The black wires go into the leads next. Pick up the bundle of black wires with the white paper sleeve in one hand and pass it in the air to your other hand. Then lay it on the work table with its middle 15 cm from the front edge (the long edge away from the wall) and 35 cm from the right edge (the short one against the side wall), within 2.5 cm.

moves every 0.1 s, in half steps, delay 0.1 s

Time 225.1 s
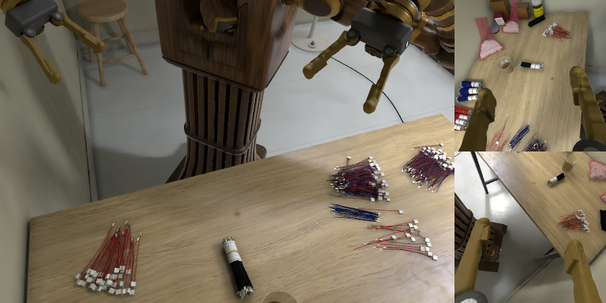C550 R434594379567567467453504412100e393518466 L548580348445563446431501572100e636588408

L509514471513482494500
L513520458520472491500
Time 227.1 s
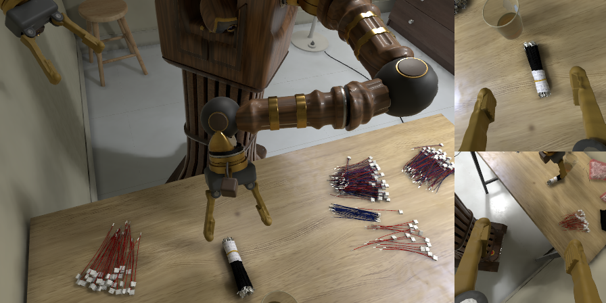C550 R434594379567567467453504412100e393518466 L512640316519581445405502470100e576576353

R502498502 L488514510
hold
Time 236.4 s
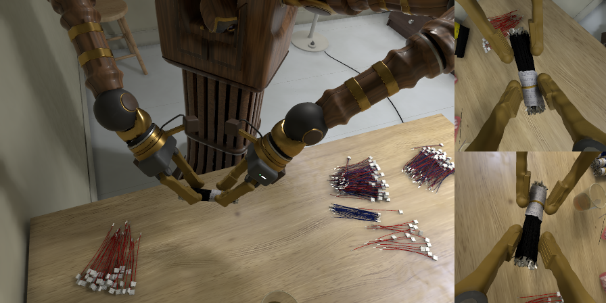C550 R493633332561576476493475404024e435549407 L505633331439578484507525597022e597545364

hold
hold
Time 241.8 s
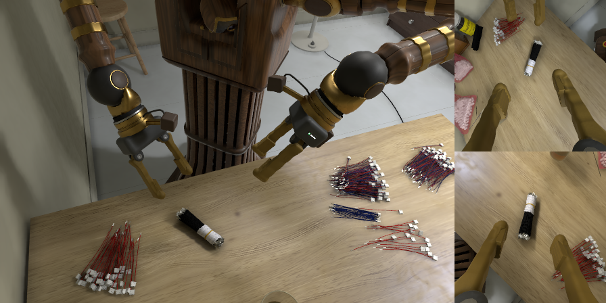C550 R481631336549578461438499421060e433536412 L521612336440578483506526596060e622552382

hold
hold
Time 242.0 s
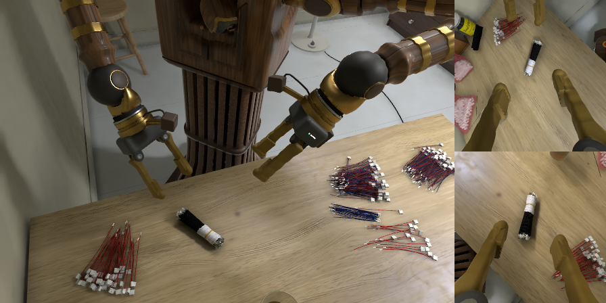C550 R481631336549578461438499421060e433536412 L521612336440578483506526596060e622552382

hold
hold
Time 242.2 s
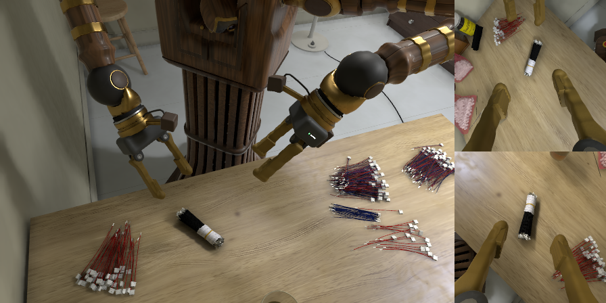C550 R481631336549578461438499421060e433536412 L521612336440578483506526596060e622552382

hold
hold
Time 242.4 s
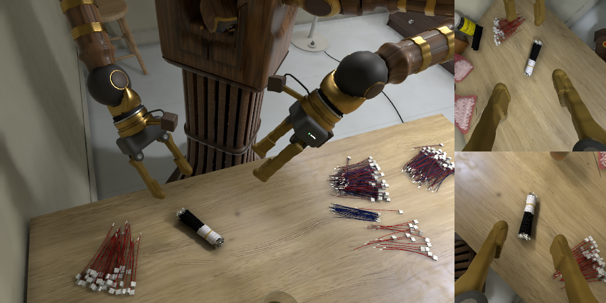C550 R481631336549578461438499421060e433536412 L521612336440578483506526596060e622552382

done
